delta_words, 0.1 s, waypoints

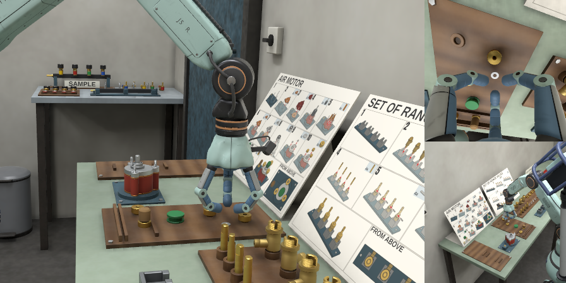R 44 334 909, 1 100 0, -1 0 -100, 26, tips 0 -21 132, 18 11 133, -19 10 133. Base. Camera 364, 1 22 98, 100 -4 0

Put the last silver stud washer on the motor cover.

R down 10 open 1t500501500i500500500m501500500 B500500500
